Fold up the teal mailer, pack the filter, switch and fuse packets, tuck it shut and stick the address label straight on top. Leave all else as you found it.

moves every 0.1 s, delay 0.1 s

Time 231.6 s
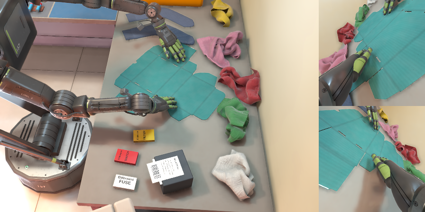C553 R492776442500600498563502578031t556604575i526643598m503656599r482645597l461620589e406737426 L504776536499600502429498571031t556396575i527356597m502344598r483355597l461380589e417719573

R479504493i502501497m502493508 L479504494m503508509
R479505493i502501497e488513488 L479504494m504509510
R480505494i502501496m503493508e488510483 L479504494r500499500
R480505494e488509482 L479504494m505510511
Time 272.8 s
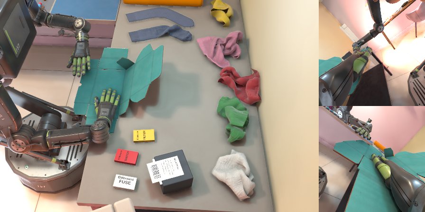C553 R438787453498589546508454588030t555603574i526643597m504653602r482645597l460623585e368758402 L399780506502589455496545589028t555396574i526359600m504347602r482355598l460377585e335756582

Rt500501500 L468512462495501500500i500497496e473504478
L476510470496500500500e478502483
Ri500499501r501489511 L489505485
Rt501500500l501496505
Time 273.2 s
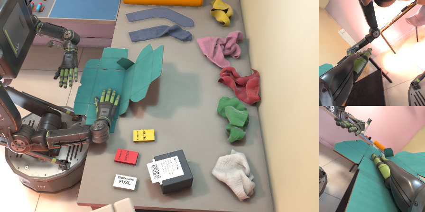C553 R438787453498589546508454589029t556604574i527643597m504653602r482645597l460623585e368758402 L389784494502587450496550587028t555396574i526359600m504347602r482355598l460377585e326757575

Li500501500
Rt501499500 Li501498497
Rt499500500 L501500500i501497496
L501503500
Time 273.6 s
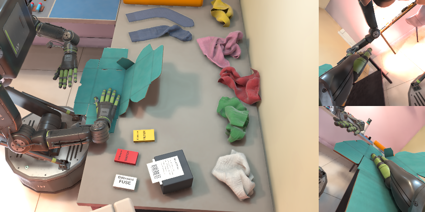C553 R438787453498589546508454588031t558603574i527643597m504653602r482645597l460623585e368758402 L389784494502587450496550587028t555396574i527360602m504347602r482355598l460377585e326757576

L501520500
Rt497501500 L502535499
Rt499500500 L509533498500498500500i500497496
Rt499500500 L518520496500496500500
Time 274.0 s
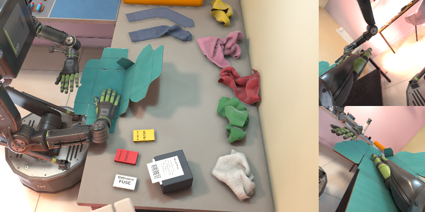C553 R438787453498589546508454588029t555604574i527643597m504653602r482645597l460623585e368758402 L389794494502587450496550587028t555396574i527360601m504347602r482355598l460377585e326758575

Rr501489512 L521502495500496500500
Rt502499501l502496504 L519487495500495500500e507506492
L513473495502495500500e502503494
Rm500493508r500490511 L508466497504494500500
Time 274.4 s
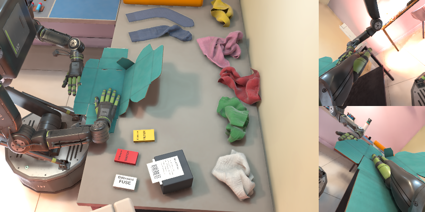C553 R438787453498589546508454588030t555604575i527643597m505653602r483645597l460623585e368758402 L397793492505587450490550586028t555396574i526360601m504347602r482355598l460377585e329761571

Rt499501500r500489511l501496505 L512464499507495501500
L520467500511496502500
Rm500493507l501496504 L529473501513498501500
Rt499500500m500492508r501490509l501497503 L535482501512499501500
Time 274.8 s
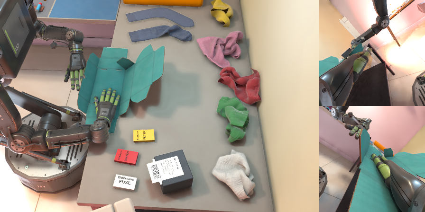C553 R438787453498589546508454588030t556604574i526644596m504654602r482645598l460623586e368758402 L403780493506592462483539591028t555396574i526360601m504347602r482355598l462380588e335762570

Rt501500500i500498502m501493507r501490510 L537495500508500501500e543507490
Rt499500500r502490509 L535505499l493496496e531504489
Rt501500500i501499502r502489510l502496504 L523507500l492496496
Rt499500500 L508503501l491498497
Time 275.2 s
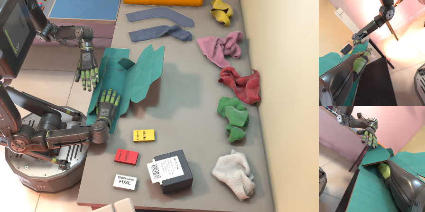C553 R438787453499589546509454588029t555604574i526643597m503653602r481645597l460623585e367758402 L416778493505595470485530594028t555396574i526360601m504347602r482355598l465376584e353765566

Rt501500500m502493507r503489511 L490497501l491499497
Rt499500500i500497503r503488511l503495505 L474494502499498501500
Rt501500500i500496504m502493507l502496505 L464499501496499501500l494500499
Rt499500500i500497503m502493507 L462505503494499500500l497500499e451492509
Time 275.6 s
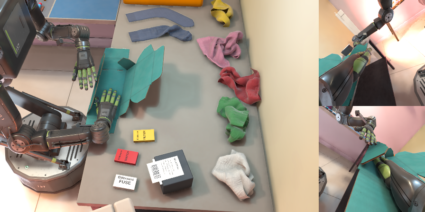C553 R438787453498589546509454588029t555604574i527643598m504653602r482645597l460623585e368758402 L409777493506595469483532593028t555396574i526359601m504347602r482355598l458375583e348764568

Ri499500500r503488512 L469505516496499500500l498500499e456487516
Rt499500500l502496505 L478500533499499501500l502500501e467481527
Rm502494507 L488496545501499501500l504502503e478476535
Rt499501500i499500500r502489511 L493493551502500501500l504502503e483473537
